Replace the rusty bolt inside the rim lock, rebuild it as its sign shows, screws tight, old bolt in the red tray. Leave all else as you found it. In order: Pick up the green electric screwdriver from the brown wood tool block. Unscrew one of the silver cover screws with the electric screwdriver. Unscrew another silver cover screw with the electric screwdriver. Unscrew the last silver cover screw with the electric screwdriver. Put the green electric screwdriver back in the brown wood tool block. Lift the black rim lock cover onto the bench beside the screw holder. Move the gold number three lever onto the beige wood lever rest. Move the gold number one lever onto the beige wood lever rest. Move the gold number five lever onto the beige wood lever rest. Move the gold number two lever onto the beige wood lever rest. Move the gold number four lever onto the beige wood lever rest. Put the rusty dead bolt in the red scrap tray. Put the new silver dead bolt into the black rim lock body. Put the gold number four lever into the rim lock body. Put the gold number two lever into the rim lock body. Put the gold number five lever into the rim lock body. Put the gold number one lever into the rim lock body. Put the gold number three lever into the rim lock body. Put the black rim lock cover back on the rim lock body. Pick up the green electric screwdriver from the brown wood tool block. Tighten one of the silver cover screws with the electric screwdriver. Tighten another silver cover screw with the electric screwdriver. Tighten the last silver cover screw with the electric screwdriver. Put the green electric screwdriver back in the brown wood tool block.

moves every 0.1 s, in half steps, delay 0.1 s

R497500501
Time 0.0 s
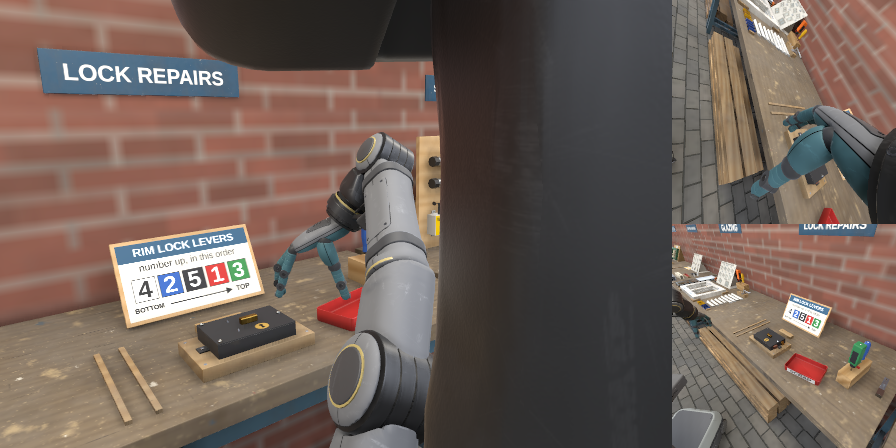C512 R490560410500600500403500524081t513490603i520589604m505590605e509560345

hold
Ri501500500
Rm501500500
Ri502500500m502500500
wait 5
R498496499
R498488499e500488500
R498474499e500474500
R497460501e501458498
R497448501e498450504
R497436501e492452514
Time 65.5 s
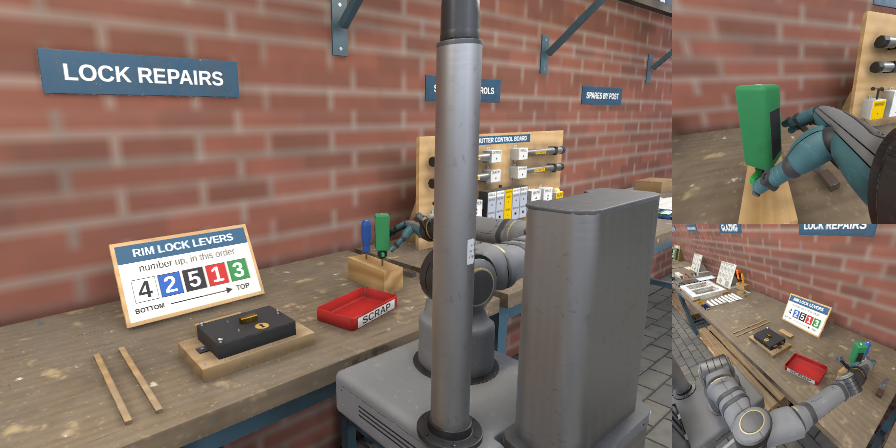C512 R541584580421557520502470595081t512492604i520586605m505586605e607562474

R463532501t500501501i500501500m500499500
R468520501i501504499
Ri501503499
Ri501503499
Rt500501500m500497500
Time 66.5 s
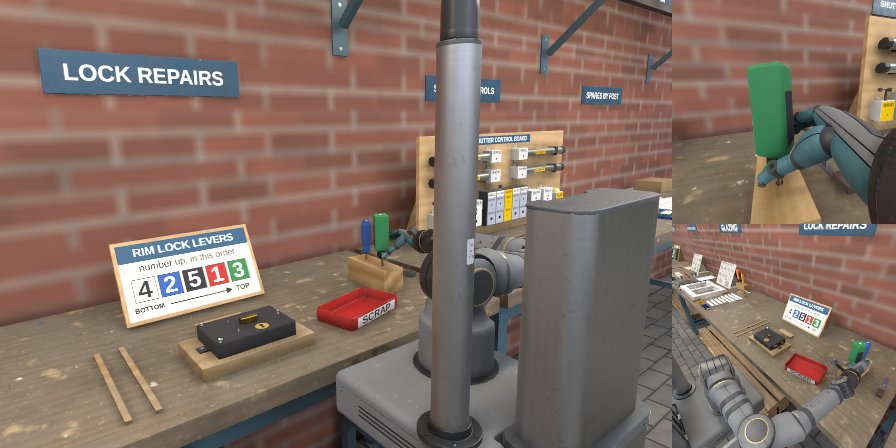C512 R535589581418553523503464593066t512501604i520588605m505572605e606571475

Rt500499501i499495502m500502500
Rt499506501i499493502m500501499
Rt500510501m500497499
R498502499t500510501i500495501m500496500
Rt500509500m500497500
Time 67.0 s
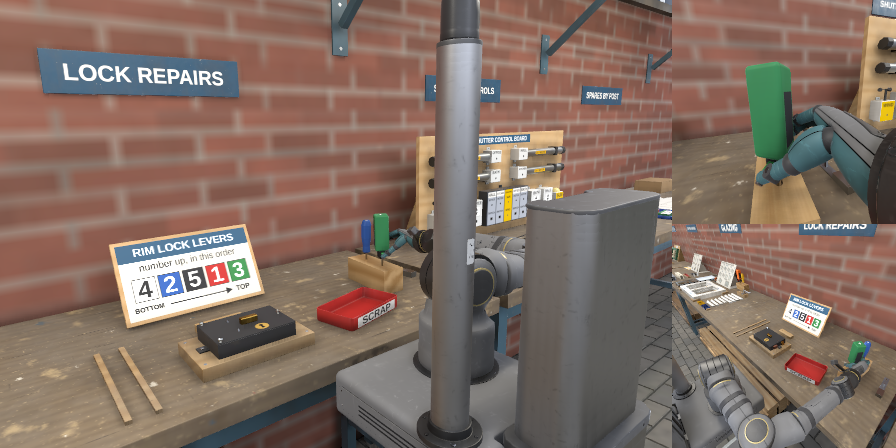C512 R535589581418553523503464593062t513502606i519583606m505570605e606571475

Ri500496501m500498500
Rt500504500i500498500m500498500
Rt500504499
R497500501i500497499m500498499
Rt500504499
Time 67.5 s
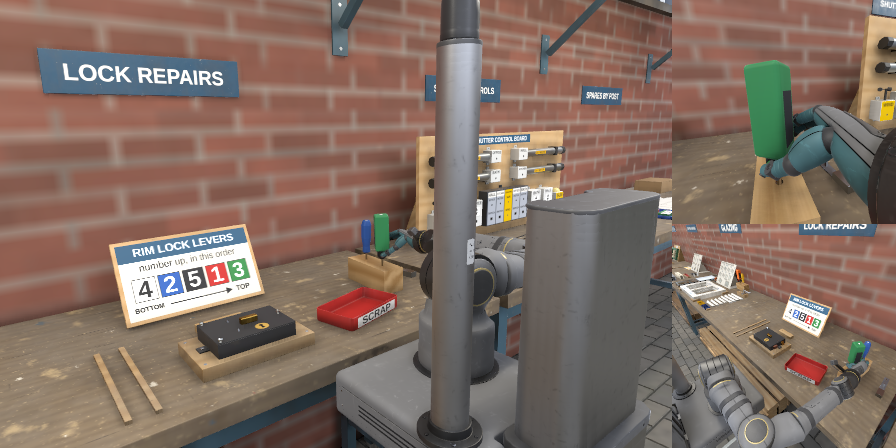C512 R535589580418553522503464593049t513510606i519577607m505567605e606571475

Rt500505499i500496499m500496499
R498498504t500507499i500496500m500495500
Rt500508498i500495499m500493499
Rt500510498i501494499m500491499
Rt500512498i501495499m500491499
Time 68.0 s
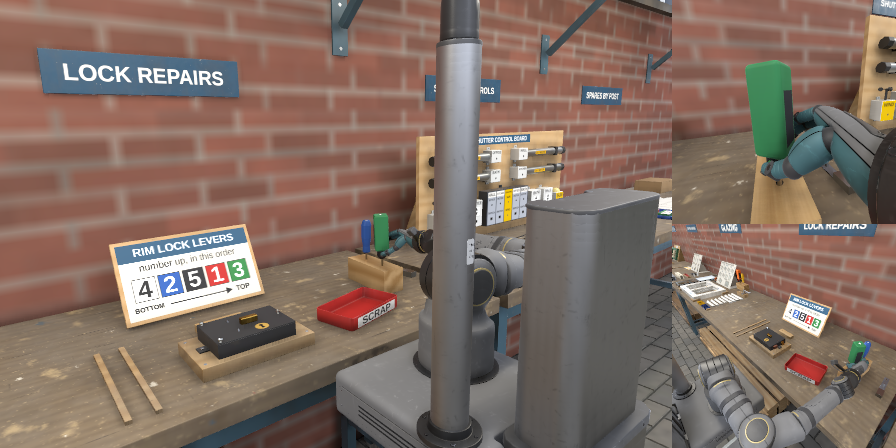C512 R535589581418553522503465593042t513512605i519570606m505563604e606571475

Rt500514498i500496500m500490499
Rt500515498i500497500m500489498
hold
Rt500508499i500499500m500495499
Rt500501500i500501500m500501500
Rt500499500
Rt500499500i500502500m500502500
Rt500498500i500503500m500502500
Rt500498500i500504500m500503500
Rt500493500i500507500m500510500
Rt500495500i500505500
Rt499497500i500502500
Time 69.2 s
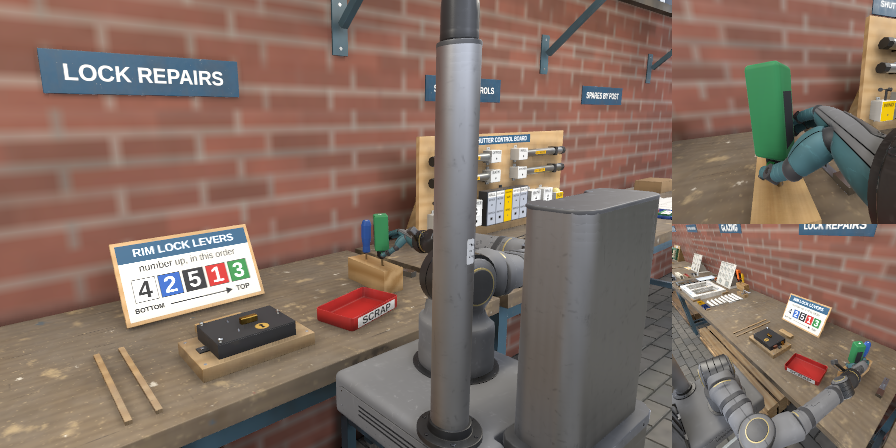C512 R535589581418553523503464593055t513505605i520575606m505570606e606571475

hold
R508494502494500499500t499499500m500502500
R526480503484500500500
R546466502470500500500
R563452502461500502500
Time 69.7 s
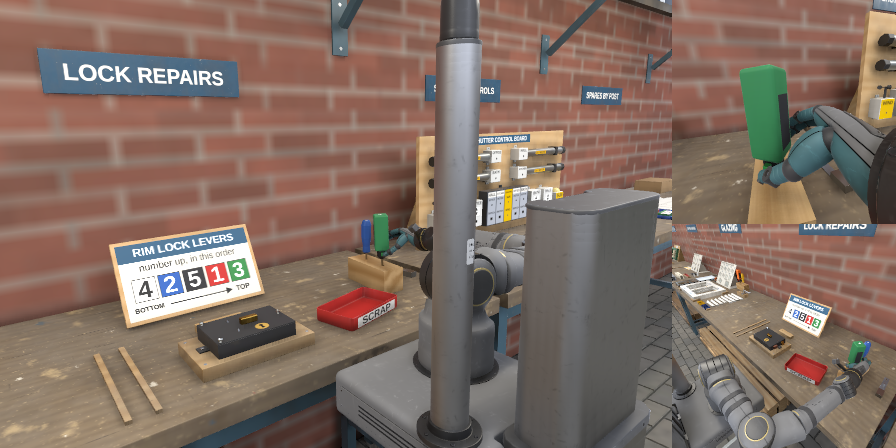C512 R537588581418554520502469595060t512503605i520576605m505575606e606569475

R568440496456500497500t500499500i500501500m501501500
R567428486457498491500
R548418469466498479500m500501500
R524414451477494467500
R502414437489492458500e483394459
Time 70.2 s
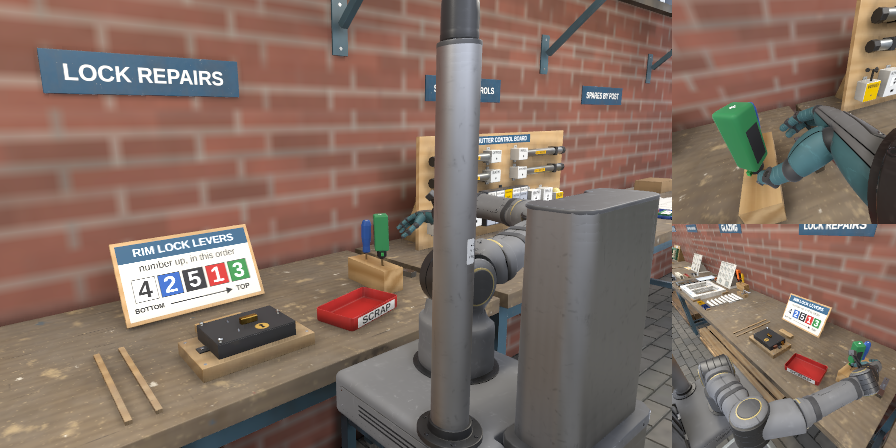C512 R550574578422563503501496600062t512502605i520576605m505576605e605552474

R488418430496490452500e480400453
R482424427501490453500
R480434428501490451500
R478446427503490452500
R478458427503490452500
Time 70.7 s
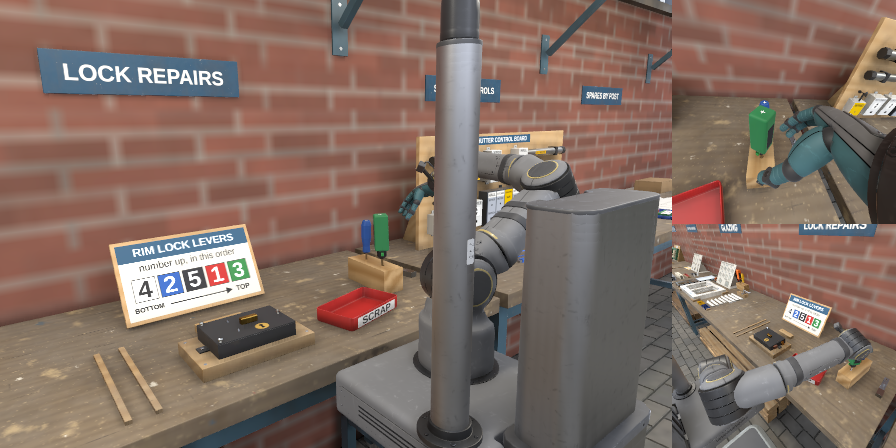C512 R549559563447585498494499600062t512502605i520577605m505577605e601531465

R480470428503488452500
R481482426503488452500
R480490428505488453500
R480496428505490453500
R482498436505490457500
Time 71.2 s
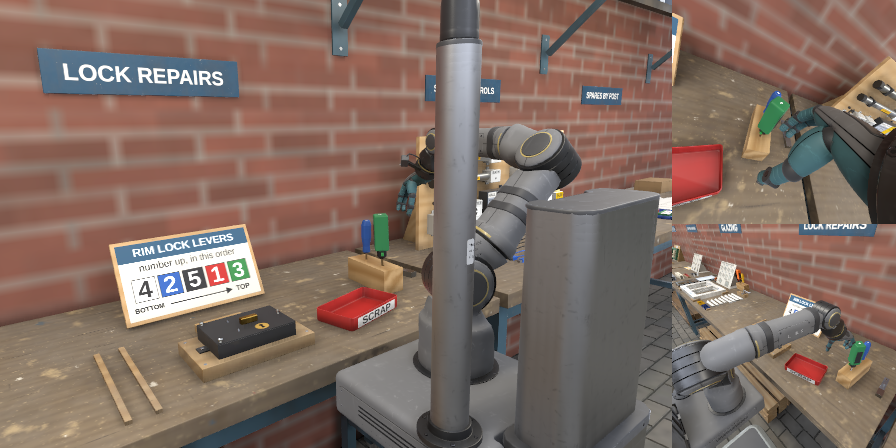C512 R546554547479598498486499599062t512502605i520577605m505577605e593517452

R484500446504492463500
R489502462502494476500
R495500479500498487500
hold
hold
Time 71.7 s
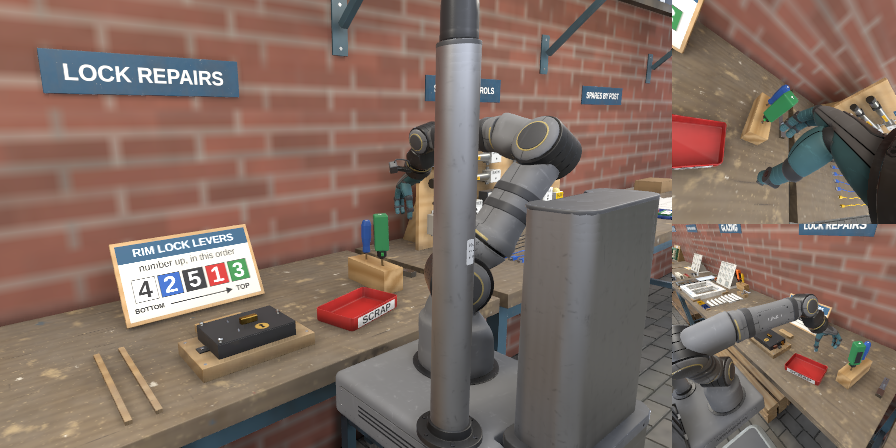C512 R544554538499600500482500598062t512502605i520577605m505577605e588512444

R499500502
hold
B499501501
B495508510
B487521526
B478533541
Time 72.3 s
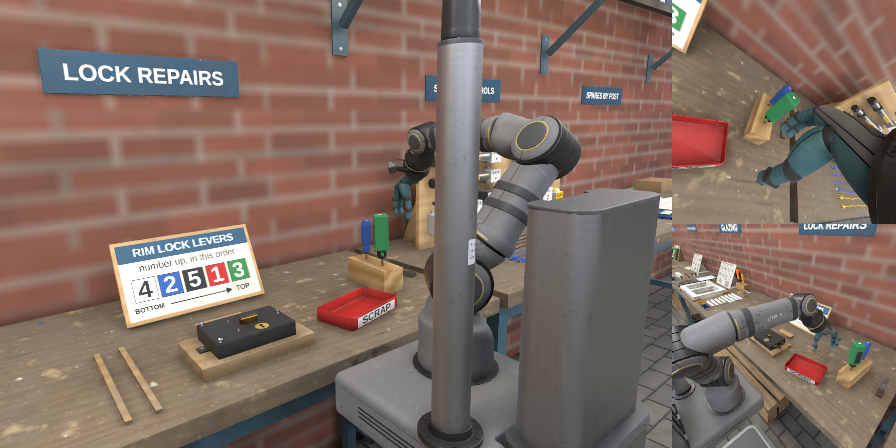C512 R542555537499600500480500598062t512502605i520577605m505577605e588512443

B473539548
B476535544
B484524531
B493513517
B497514518
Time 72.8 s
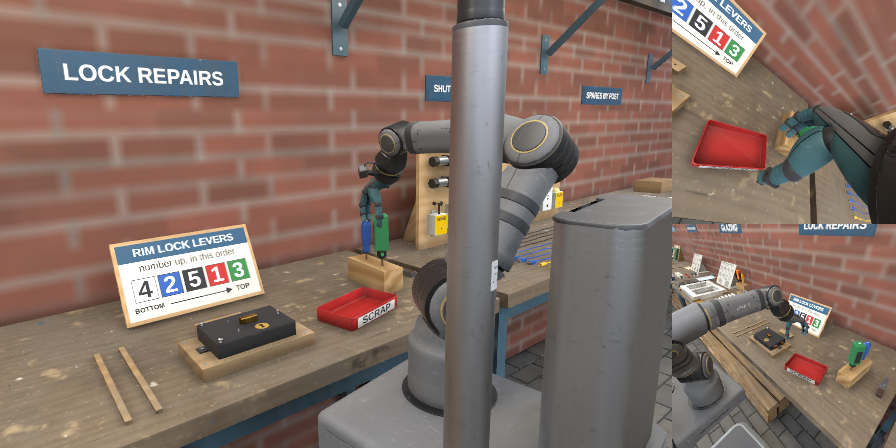C512 R521554514500600500467500595062t512502605i520577605m505577605e579512428

B496526532
B493538547
B492540549
B494531539
B497517521
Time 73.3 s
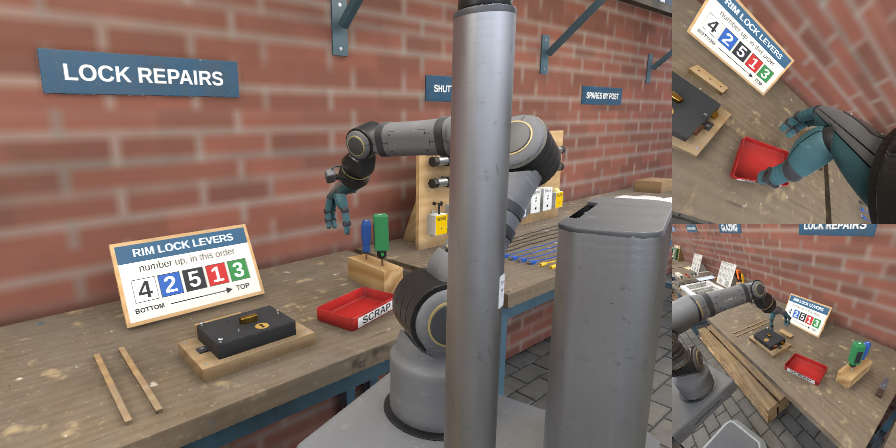C512 R499554497500600500456500590062t512502605i520577605m505577605e569512420

B502512517
B506520527
B510534543
B510540549
B509534543
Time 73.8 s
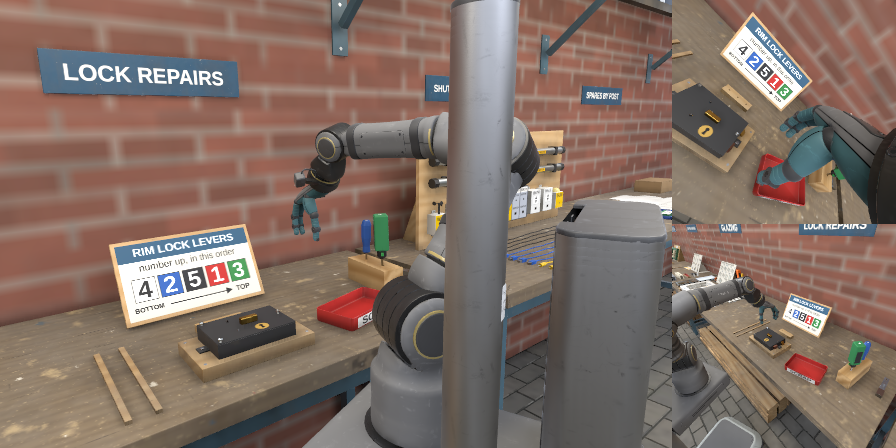C512 R481554484499600500447500585062t512502605i520577605m505577605e559512414

B505520526
hold
hold
hold
hold
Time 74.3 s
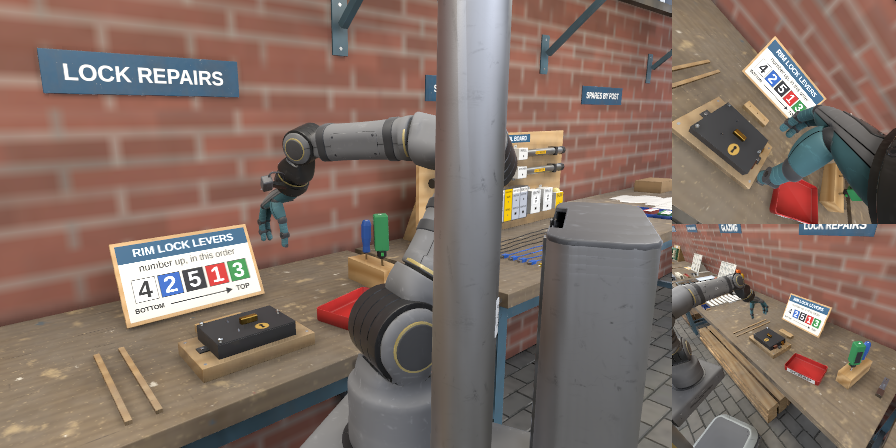C512 R469554475500600500441500581062t512502605i520577605m505577605e549512409

hold
hold
R486522509t500499500m500499500
R471546516t500503500i500496500m500495500
R452574526
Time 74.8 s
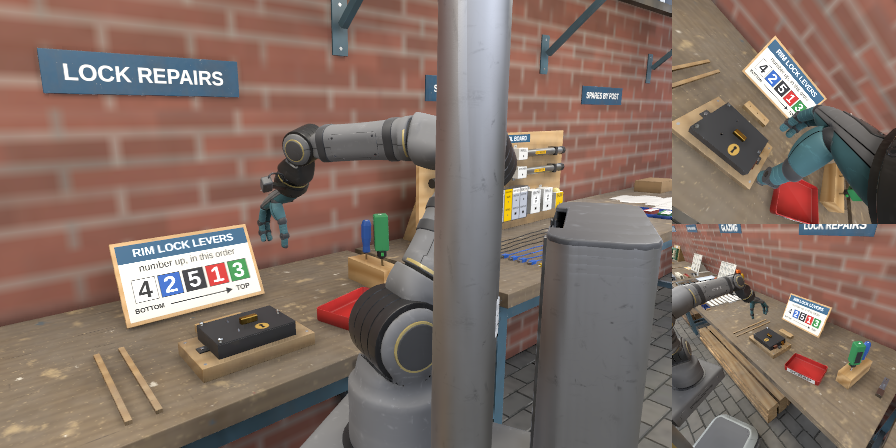C512 R468556476500600500441500581062t512502605i520576605m505576606e549512409

R442588532i500496500m500495500
R438598535t500503500i500496500m500496500
R438602535t500505500i500496500m500495500
R441604534t500503500i500496500
R444604531t500505500i500495500m500495500e437516559
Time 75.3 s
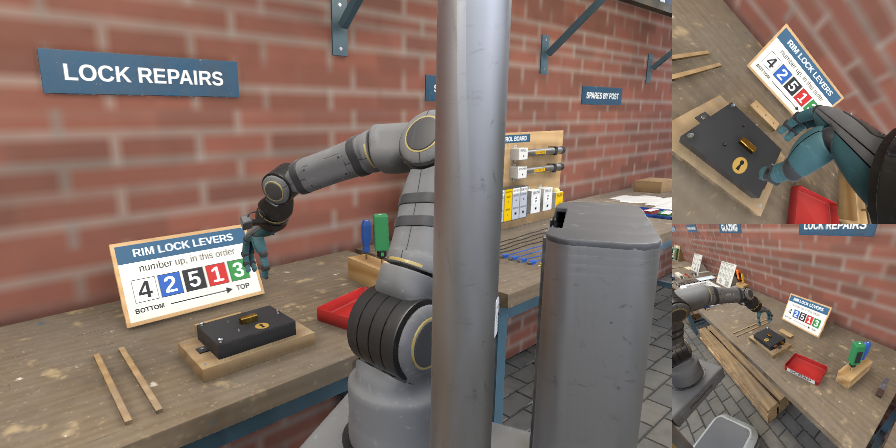C512 R457575482500600499441501581049t513507605i520570605m505568606e537509416

R455598524t500503500i500495500e447520556
R468588517t500503500i500496500m500497500e459522546
R484564509t500503500
R493538505t500504500
R497516501t500500499m500499500
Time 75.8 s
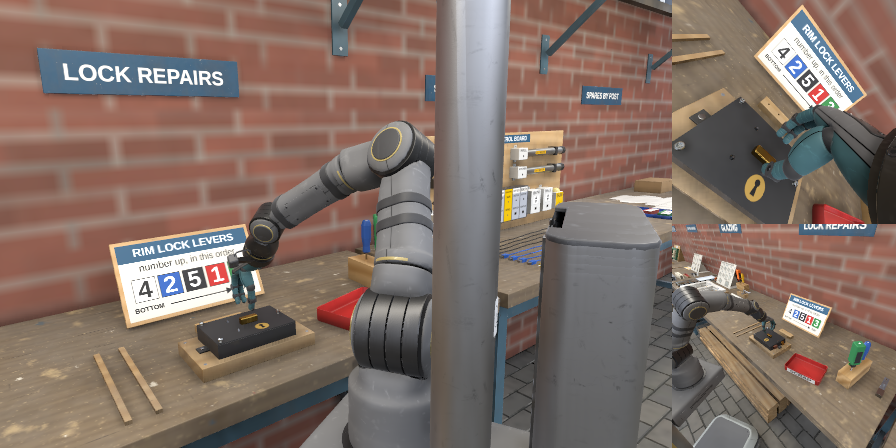C512 R449593486500600499441500581039t513512605i519564606m505564606e526513426

Rt500504499i500497499m500497499
Rt500502500i501499500m501500500
Rm500501500
Ri500501500
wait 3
R502500501
hold
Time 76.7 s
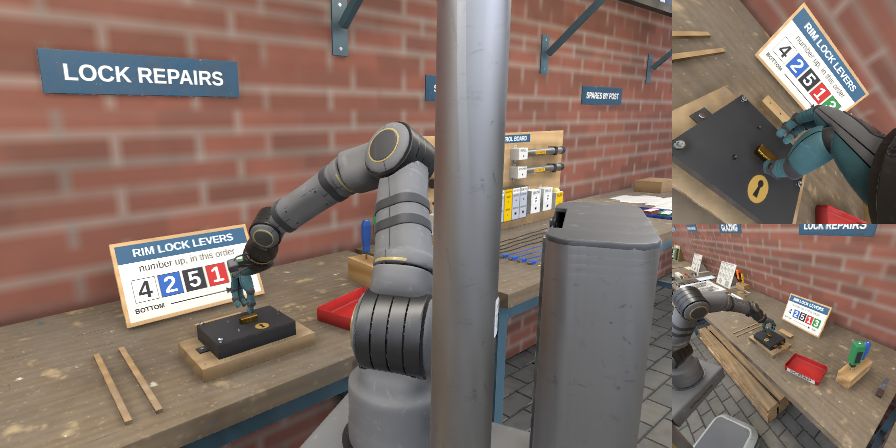C512 R449594486500600500441500581036t513515605i520563605m505563605e525513427

hold
hold
R498518499501500498500t500502500i500499500m500499500
R499534497t500505499m500498499
R499542497t500503500m500498500
R501536498t500503500
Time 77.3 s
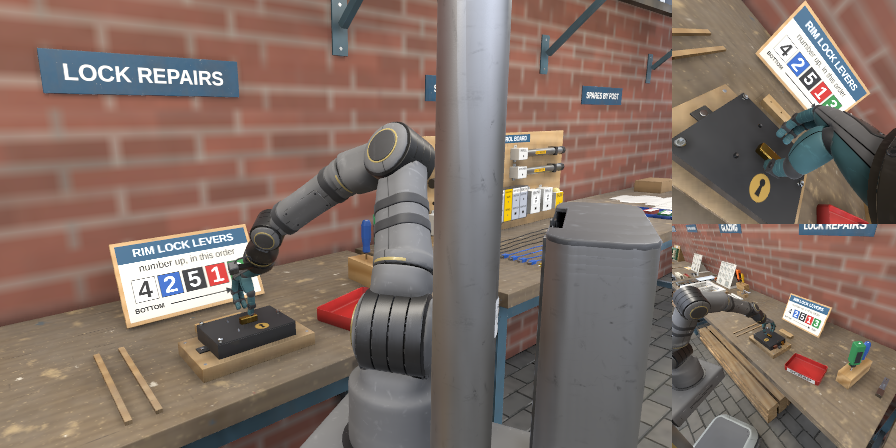C512 R449596486500600500441500581033t513517605i520563605m505563605e524513427

R500522500t501509498i500496499m500496499
Rt500501500i500496500m500497500
Rt500506499m500497499
Rt499498501i500500501m500499501
Rt499502501i500496501m500496501
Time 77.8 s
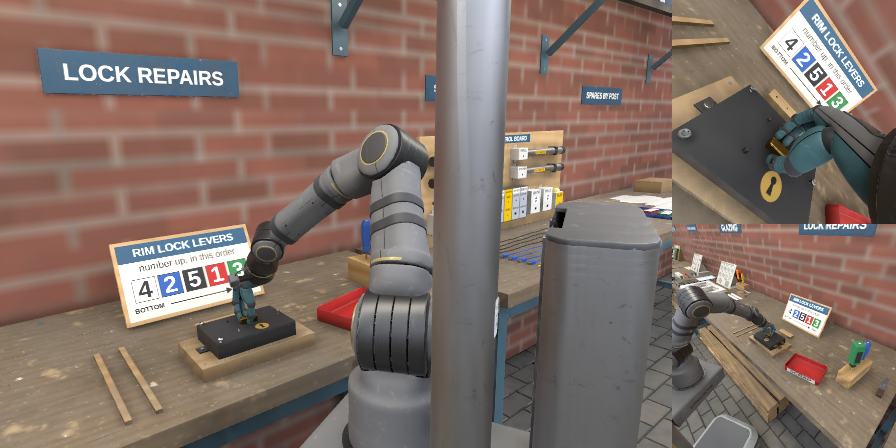C512 R449601486500600500441500581022t513524604i520559605m505558604e522513428

Rt500502501i500496500
Rt500504500i500494500m500495500
Rt500505500i500494500m500494500
Rt500505500i500494500m500494500
Rt500505500i500494500m500497500
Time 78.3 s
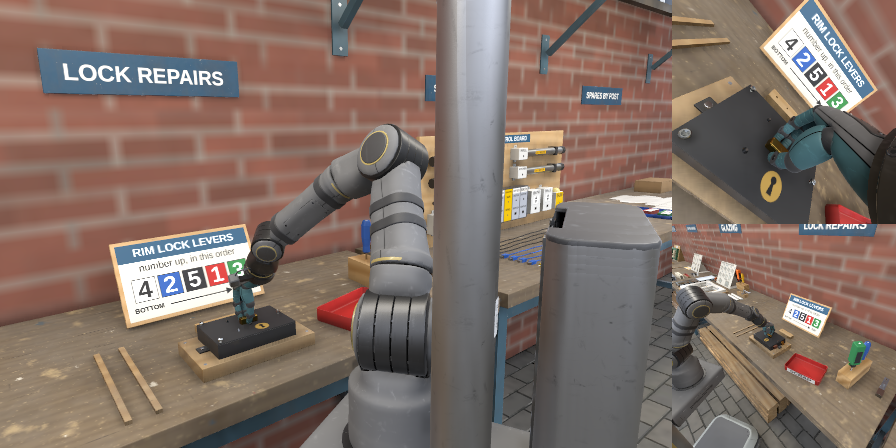C512 R449601486500600500441500581013t513527605i520552606m505552606e522513428

Rt500503499i500497499m500497499
Rt501511496i499494497m500494497
Rt502518493i498490496m500490495
R500500500t502520492i498489496m500490495
Rt502520492m499489495
Ri498489496
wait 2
R500492500
R500484500
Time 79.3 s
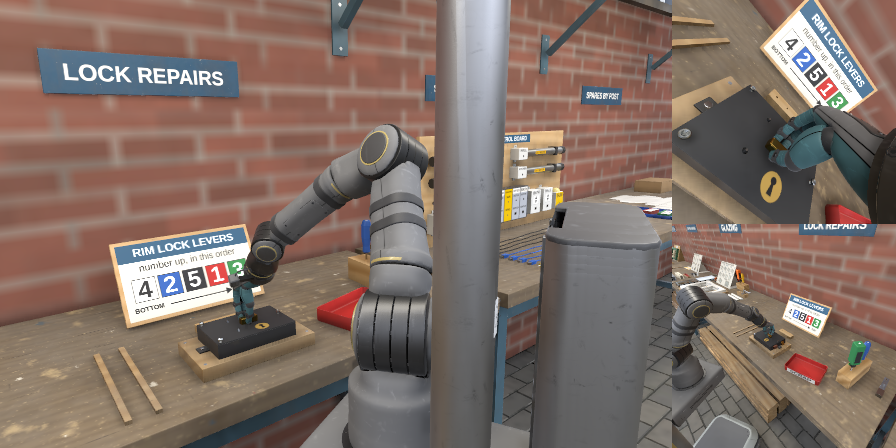C512 R449601486500600500441500581009t513529604i520550605m505550605e522513428

R500472500
R500466500
R500472500
R500480500
hold
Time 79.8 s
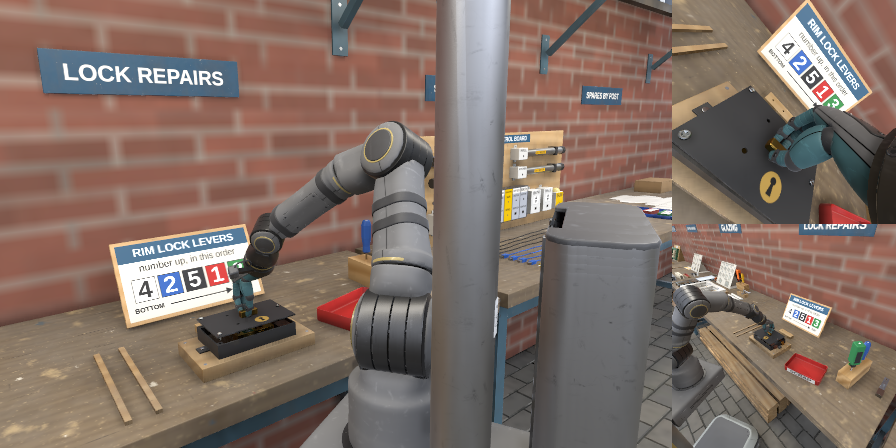C512 R450597486500600500441500581009t513529604i520550605m505550605e523513426

hold
hold
hold
hold
R482490525
R465486549500498500500
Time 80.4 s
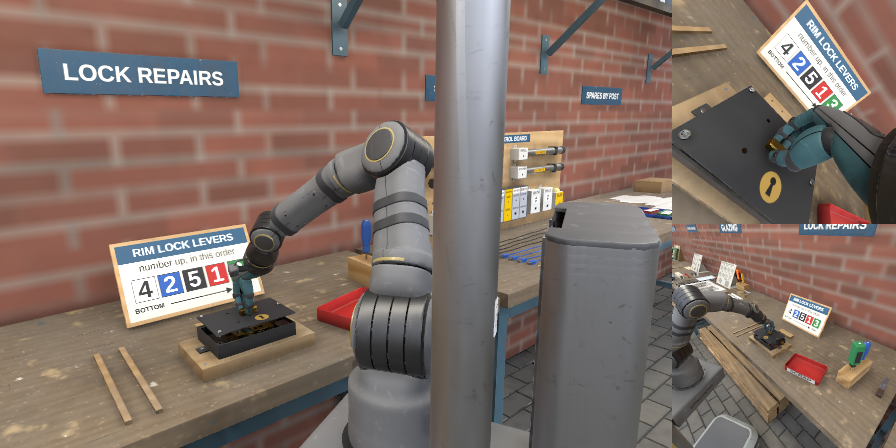C512 R450596486500600500441500581009t513529604i520550605m505550605e524512426

R444486574e480556571
R436492586e468570576
R432494593
R431498595
R432500593502498501500
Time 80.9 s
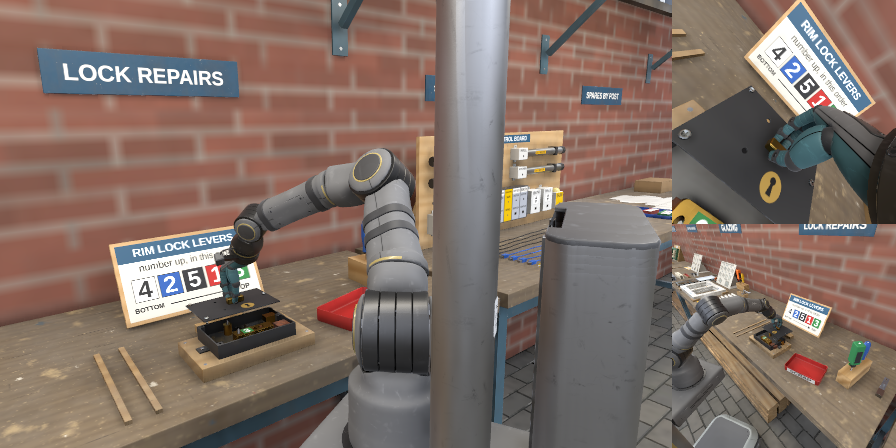C512 R438594502501600500441501580009t513529604i520550605m505550605e519523439

R436508586
R452528565
R469550540
R488566518
R496568507
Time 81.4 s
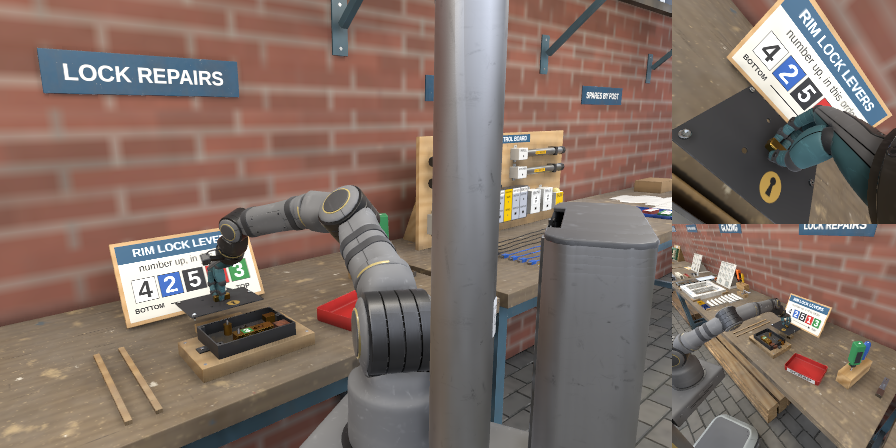C512 R428600516501600500440501580009t513529604i520550605m505550605e506539447

R499558502e497526510
R498542499
R499522497
hold
hold
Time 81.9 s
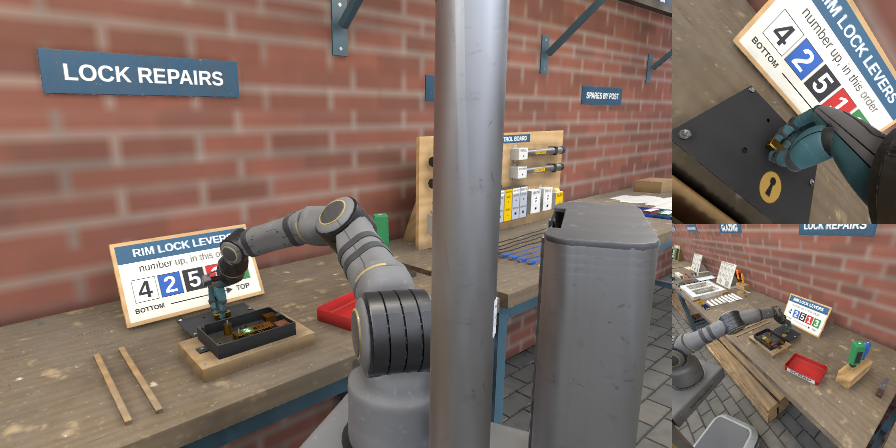C512 R427611516500600500440500580009t513529604i520550605m505550605e504544449

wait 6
R503498499t500510497i499495499m500495498
Rt499500500i500499500m500499500
Rt500499500i500501500m500501500
Rt500499500i500501500m500501500
Rt500499499i500502499m500502499
Rt500498499i500503499m500503499
Rt500492500i500508500m500508500
